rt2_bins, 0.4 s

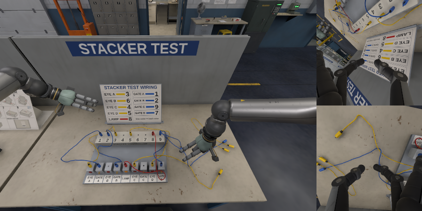R 423 -224 152, -1 1 -100, -24 97 1, 19, tips 0 -20 145, 23 103 129, 0 17 146, -23 102 129. L 615 364 314, 22 -72 -65, 61 62 -49, 23, tips 0 21 145, 23 -102 129, 0 -19 147, -23 -99 133. Base. Head 0 45. Camera 137 1 790, 70 0 -71, 0 -100 0

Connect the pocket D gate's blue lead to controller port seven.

0 157 139 128 128 127 187 216 128 128 128 128 128 128 128 128 128 128 128 128 128 128 128 128 128 128 209 128 128 128 128 128 128 128 128 128 128 128 128 128 128 128 128 128
